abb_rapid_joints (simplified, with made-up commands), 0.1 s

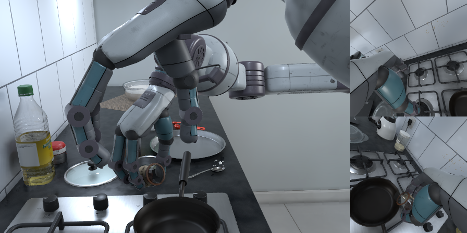R joints 120 6 -68 71 67 -75 23, 859 223 1056, -2 2 -100, 77 64 0, 38, tips 22 27 153, 33 84 155, 9 85 154. L joints 129 53 -61 84 60 -99 43, 841 439 1220, 0 0 -100, -92 -38 0, 89, tips 21 -3 153, 30 -113 155, 6 -113 154. Torso joints 346. Camera 811 789 1358, -1 -95 -31, -100 2 -2
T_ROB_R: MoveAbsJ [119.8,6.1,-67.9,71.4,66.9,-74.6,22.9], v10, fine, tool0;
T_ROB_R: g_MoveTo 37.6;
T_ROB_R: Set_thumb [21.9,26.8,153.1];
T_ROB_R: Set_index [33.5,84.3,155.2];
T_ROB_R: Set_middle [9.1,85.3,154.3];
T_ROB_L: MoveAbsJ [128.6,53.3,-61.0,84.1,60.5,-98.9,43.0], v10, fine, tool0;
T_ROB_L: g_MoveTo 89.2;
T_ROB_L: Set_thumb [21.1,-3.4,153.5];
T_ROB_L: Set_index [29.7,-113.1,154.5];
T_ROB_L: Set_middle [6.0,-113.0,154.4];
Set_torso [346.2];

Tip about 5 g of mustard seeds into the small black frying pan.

T_ROB_R: MoveAbsJ [121.7,5.2,-72.0,73.6,61.1,-76.2,24.0], v200, fine, tool0;
T_ROB_R: g_MoveTo 22.8;
T_ROB_R: Set_thumb [23.1,39.8,150.5];
T_ROB_R: Set_index [32.6,77.3,153.8];
T_ROB_R: Set_middle [8.9,79.4,152.6];
T_ROB_L: g_MoveTo 89.7;
T_ROB_L: Set_thumb [21.3,-3.0,153.4];
T_ROB_L: Set_index [29.7,-113.2,154.9];
T_ROB_L: Set_middle [6.0,-113.3,154.4];
